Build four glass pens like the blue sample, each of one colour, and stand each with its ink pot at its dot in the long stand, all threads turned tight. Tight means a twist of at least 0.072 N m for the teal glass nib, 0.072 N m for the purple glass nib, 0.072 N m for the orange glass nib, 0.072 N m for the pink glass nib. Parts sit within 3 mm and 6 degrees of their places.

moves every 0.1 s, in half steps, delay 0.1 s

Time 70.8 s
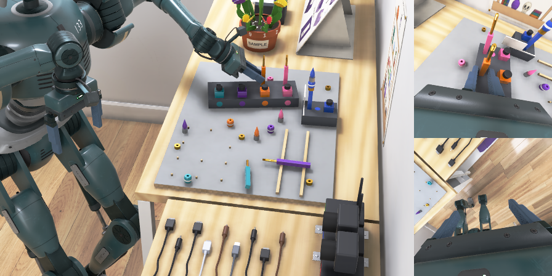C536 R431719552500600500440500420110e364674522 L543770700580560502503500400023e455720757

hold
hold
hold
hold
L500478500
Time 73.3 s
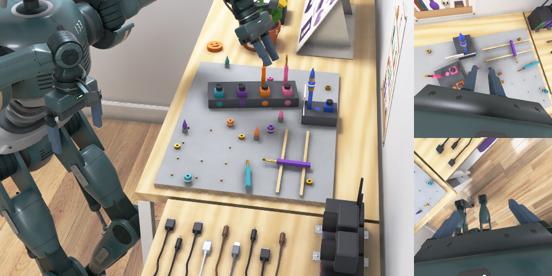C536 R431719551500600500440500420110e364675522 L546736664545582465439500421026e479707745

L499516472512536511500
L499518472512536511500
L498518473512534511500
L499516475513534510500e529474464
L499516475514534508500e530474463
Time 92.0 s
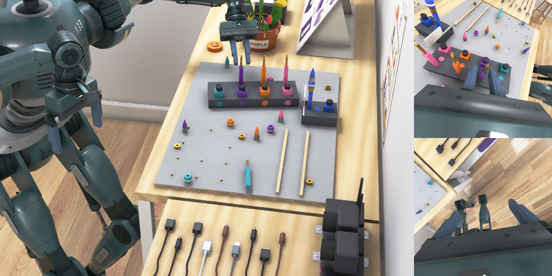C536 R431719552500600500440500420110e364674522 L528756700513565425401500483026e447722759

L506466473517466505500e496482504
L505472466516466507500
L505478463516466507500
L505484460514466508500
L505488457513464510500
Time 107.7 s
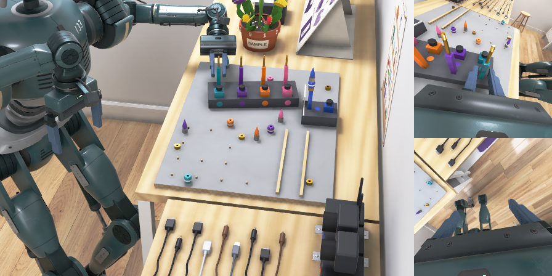C536 R431719552500600500440500420110e364674522 L510767700502550413400500497023e433742754

hold
L500476500
L500450500500498500508e502492504
L506422500504490501500e497484509
L510404501507482501500e497474511
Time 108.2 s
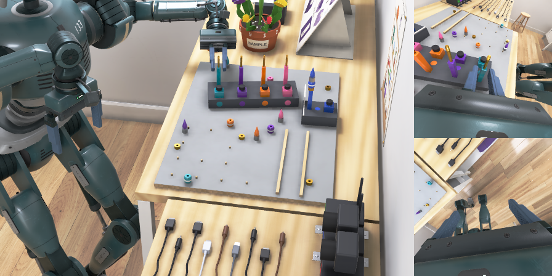C536 R431719551500600500440500420110e364674522 L510760700504550414400500496028e433741754

L518394501511476500500e503466514
L528392502513472501500e517462514
L542398502513472504500e534458513
L559406501513470504500e554452510
L579422501513470504500e569446506
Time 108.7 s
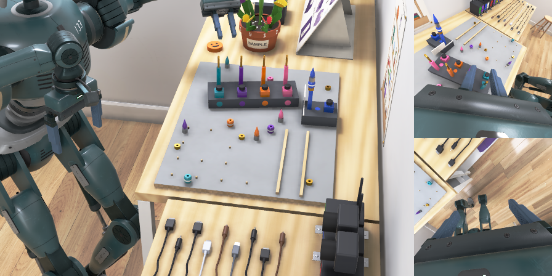C536 R431719552500600500440500420110e364674522 L518732701522560423404500472031e437731758

L595438502513470504500e579446498
L608460503511470505500e585448490
L613482503513470507500e580454483
L618500504513468507500e577454477
L616514506513468507500e576460470
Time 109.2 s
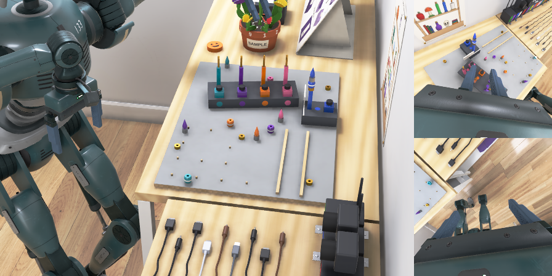C536 R431719552500600500440500420110e364674522 L545720701538569439415499447031e458717756

L613528506513470507500
L610536506510470507500
L606550508512470508500
L601560508512470508500
L592574508510468510500
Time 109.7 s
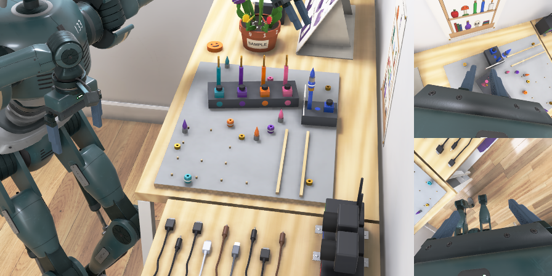C536 R431719552500600500440500420110e364674522 L574729702546578458433499426031e477707747

L581586508510468510500
L567596508509468511500
L553604512509470511500
L538610512509470511500
L527610509507470513500
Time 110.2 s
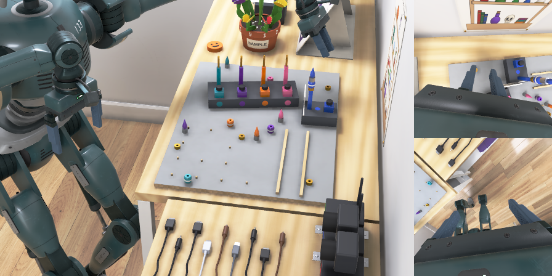C536 R431719551500600500440500420110e364674522 L593753703546585477456499410031e492705732

L516600510506472511500
L509586508504478507500e522516466
L502562507503484506500
L500536503502490504500
L500518503
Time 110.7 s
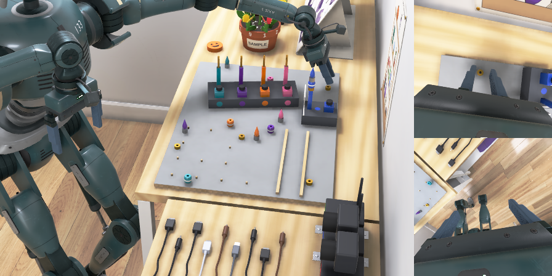C536 R431719551500600500440500420110e364675522 L596776705542590489476500403031e500711720

hold
L500500500
hold
hold
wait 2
L500512503500498500500
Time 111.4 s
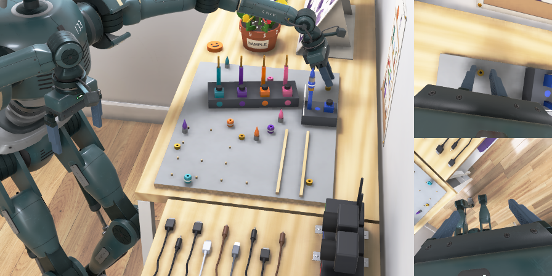C536 R431719552500600500440500420110e364675522 L596777705542590490476500403031e500711720

L499522504
L500524503
L500520500
hold
L500504500
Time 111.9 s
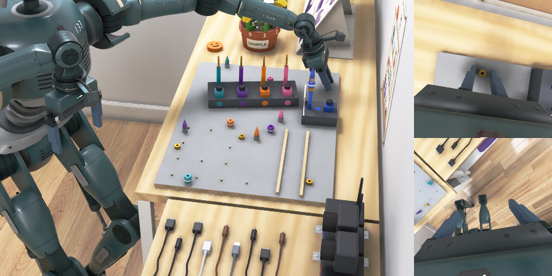C536 R431719552500600500440500420110e364675522 L596781705542590490477500403031e501713719

hold
L500500500500500500469
hold
hold
hold
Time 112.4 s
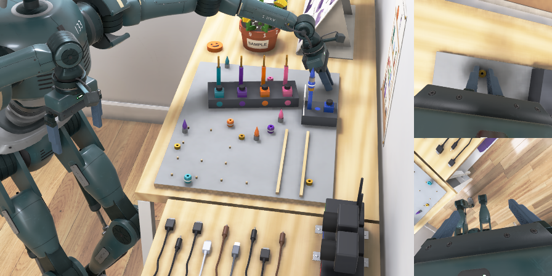C536 R431719551500600500440500420110e364675522 L596782705542590490477500403016e501713719

hold
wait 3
L500486500
L496468499
L477446498
L459432497
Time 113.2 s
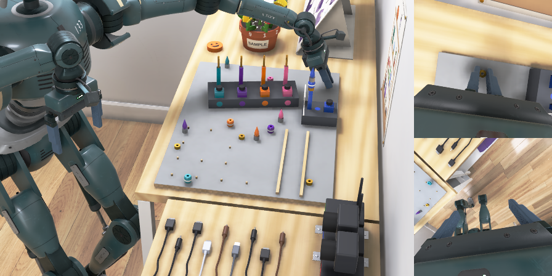C536 R431719551500600500440500420110e364675522 L596778705542590490477500403016e500711720

L443426496
L435426493
L432426493
L432426493
L429426493
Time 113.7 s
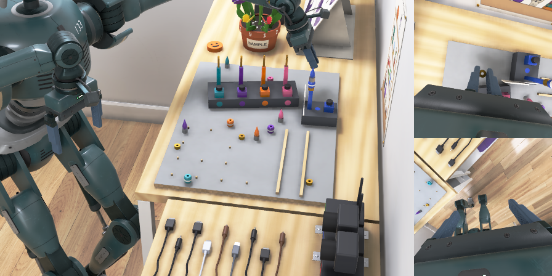C536 R431719551500600500440500420110e364675522 L579757704543590490477500403016e485706740

L429430493
L432446493
L436462492
L456490494
L474512498
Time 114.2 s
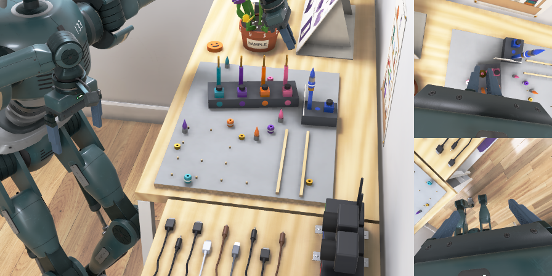C536 R431719552500600500440500420110e364675522 L563743702543590490478500403016e477708747

L489522497
L496520499
L500512500
L500504500
hold
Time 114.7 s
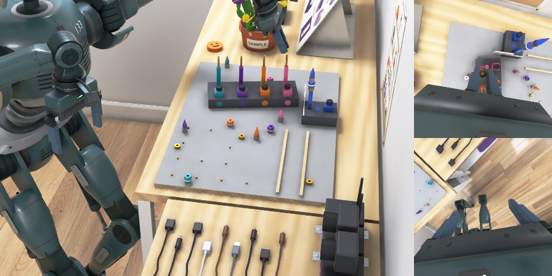C536 R431719552500600500440500420110e364675522 L559746701542590490477500403016e474709749

hold
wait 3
L507500498
L513500495
L514502494
L510502496
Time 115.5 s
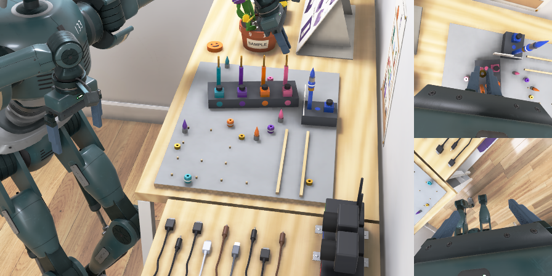C536 R431719551500600500440500420110e364675522 L561746701542590490477500403016e475709748

L506504497
L503508500
L500520500
L500528500
L500522500
